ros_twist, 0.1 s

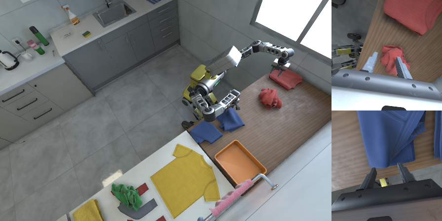R 307 -86 97, 0 0 -100, -32 -95 0, 60. L 435 376 202, 1 0 -100, 100 1 1, 51. Base. Camera 507 -866 1345, -43 29 -86, 73 67 -14

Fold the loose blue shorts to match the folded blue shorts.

right_twist: {linear: {x: 0.000, y: 0.006, z: -0.033}, angular: {x: -0.01, y: 0.00, z: 0.14}}
right_gripper: {position: 0.060}
left_twist: {linear: {x: 0.000, y: 0.000, z: 0.000}, angular: {x: 0.00, y: 0.00, z: 0.00}}
left_gripper: {position: 0.051}
cmd_vel: {linear: {x: 0.000, y: 0.000}, angular: {z: 0.00}}
